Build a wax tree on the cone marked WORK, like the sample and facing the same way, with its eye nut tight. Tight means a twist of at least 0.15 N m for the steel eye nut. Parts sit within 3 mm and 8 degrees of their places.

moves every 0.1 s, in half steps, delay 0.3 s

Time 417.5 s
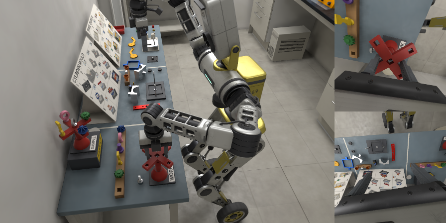C543 R465643517500600500527500404110e505611573 L482702405500600500599500510056e547644374

hold
hold
hold
L500500500500500500513
hold
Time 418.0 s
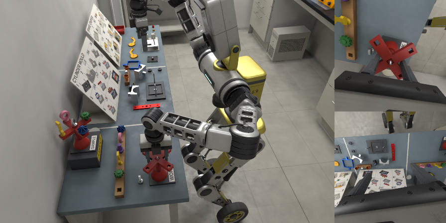C543 R465643517500600500527500404110e505611573 L481706405500600500599500511056e547646374

hold
hold
L500492500
L500476500
L494458499500498500475
L483442496
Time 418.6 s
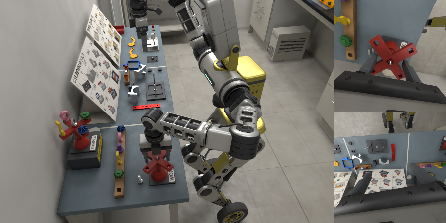C543 R465643517500600500527500404110e505611573 L481706405500600500599500511069e547646374

L474446492495476495500e475468524
L472466490490442485500e455462537
L470484488485416478500e440466545
L468492487484408476500e433474551
L464494487485408478500
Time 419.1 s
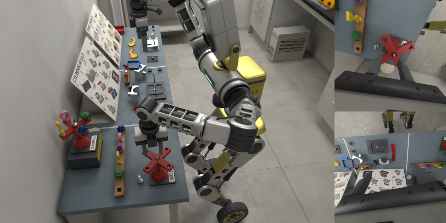C543 R465643517500600500527500404110e505611573 L478694403503600498597498524044e544642377

L460494488483410478500
L458496488482410476500
L456498489482408476500
L460504490485412478500
L467512493485418480500
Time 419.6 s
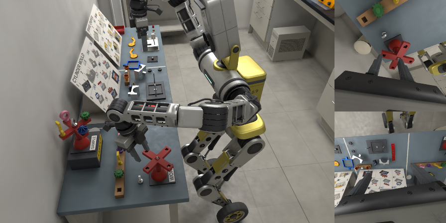C543 R465643517500600500527500404110e505611573 L468691400528596497545490589044e526636390

L475534494488438486500
L487566494493470495500
L501582496
L512574498
L512554500
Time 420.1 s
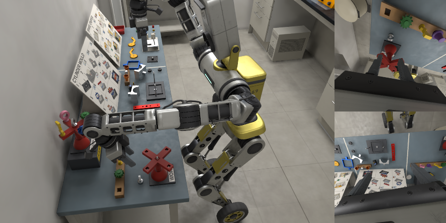C543 R465643517500600500527500404110e505611573 L459696398543590511476499597044e508647403

L508530501
L504516499
L502508500
hold
hold
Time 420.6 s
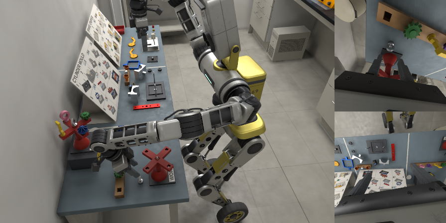C543 R465643517500600500527500404110e505611573 L462711398542590511476500597044e510652397

hold
L500500500
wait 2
L508512499500500498500
L514526498e507514483
L512542498e509526478
L506552499e500526488
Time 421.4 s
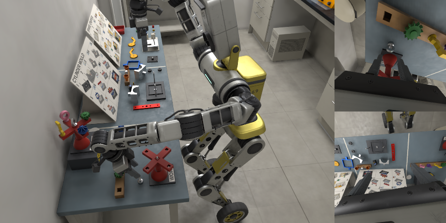C543 R465643517500600500527500404110e505611573 L462712398542590511476500597044e510652397

L502548500
L500538500
L500524500
L500512500
hold
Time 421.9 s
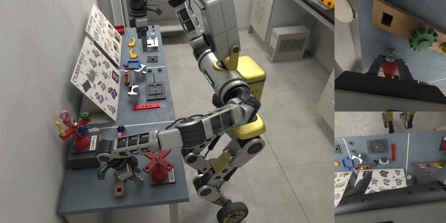C543 R465643517500600500527500404110e505611573 L464724397543590511476500597044e511657394

L500502500500500500460
L500500498500500500460
L500500500500500500462
hold
L500496500
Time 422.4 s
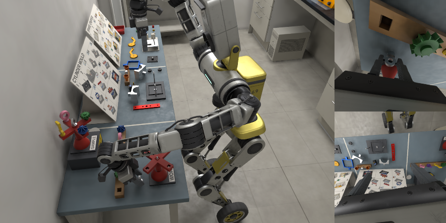C543 R465643517500600500527500404110e505611573 L464726397543590511476500597028e511659394

L500482500
L498464502
L495440507
L491422509
L489414510
L491414509500498498500
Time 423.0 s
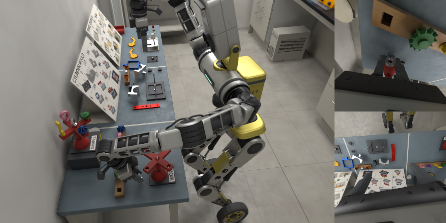C543 R465643517500600500527500404110e505611573 L464721398542590511476500597027e511657394

L495414509500488498500
L501416506500476500500
L523430507500462500500
L546452509500452500500e564458452
L569484514500444500500e592462429
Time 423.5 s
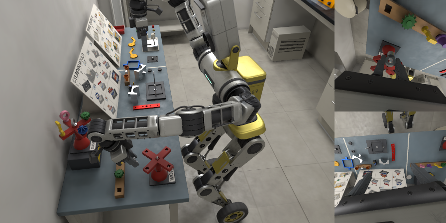C543 R465643517500600500527500404110e505611573 L462698400542590513470500595027e511649398

L580510518502442500500e606478423
L567518518502452500500e590496438
L547516513502468500500e560508458
L526510508500482498500e533514475
L513506504500492498500e516514485
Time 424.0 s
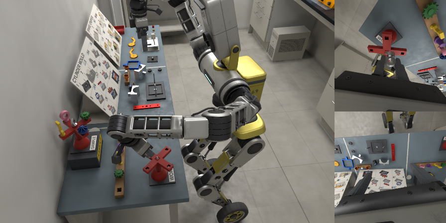C543 R465643517500600500527500404110e505611573 L477692404531590530430500572027e529640385

L506502501
L502500500502498500500
L500500500
hold
hold
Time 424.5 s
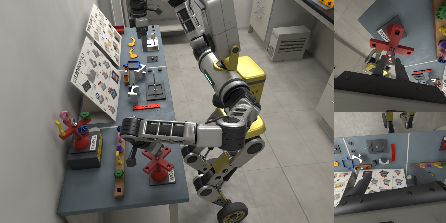C543 R465643517500600500527500404110e505611573 L482693405528590534422501563027e538643379

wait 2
L502504502498500502500
L502508502
L500514502
L500518500
L500516500
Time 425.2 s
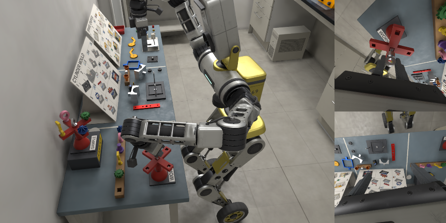C543 R465643517500600500527500404110e505611573 L482694405527590534422500562027e539643378

L500512500
hold
hold
hold
L500502500500500500511
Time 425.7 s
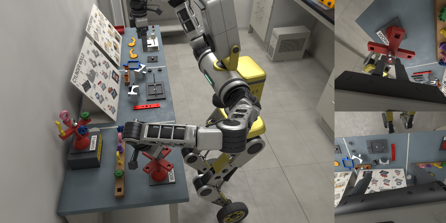C543 R465643517500600500527500404110e505611573 L482697406527590534422500562027e539644378

hold
hold
hold
L502500500499510504500
L502502498495530509500
L501500496492552513500
